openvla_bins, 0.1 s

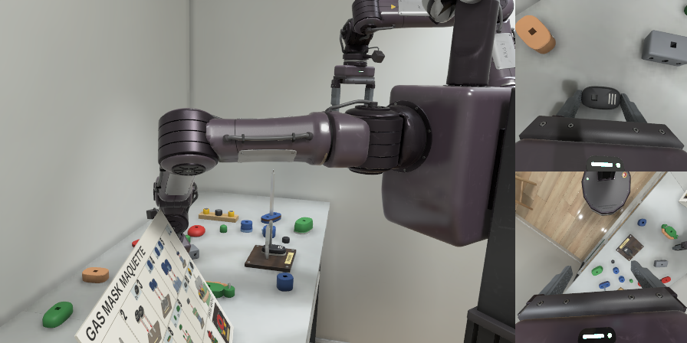R 261 -169 1186, -3 97 22, -84 9 -53, 110. L -251 271 1097, -27 80 54, 81 -11 58, 71. Base. Camera 536, 3 -97 -22

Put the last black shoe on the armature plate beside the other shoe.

128 128 128 128 128 128 255 129 123 127 127 129 129 141 128 128 128
